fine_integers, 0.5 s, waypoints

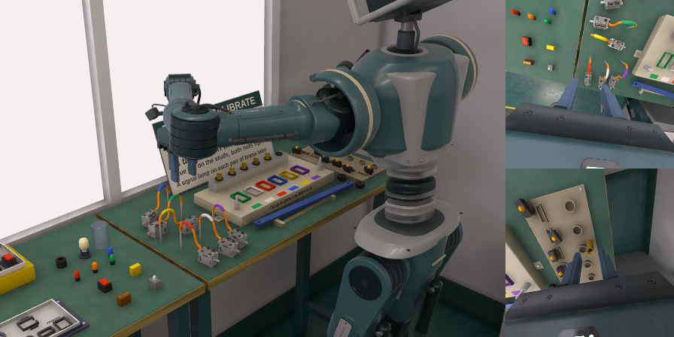R 474 -395 74, 0 0 -100, 0 -100 0, 31. L 370 361 214, 0 1 -100, 1 -100 -1, 42. Base. Camera -692 1211 849, 64 -65 -42, -71 -70 0
47390,-39525,7389,31375,-40,52,3058,37006,36056,21361,-31316,-118,7,4191,0,0,0

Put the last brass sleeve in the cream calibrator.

47543,-39655,4931,31369,-40,47,3058,37006,36057,21361,-31316,-118,8,4191,-1,0,0
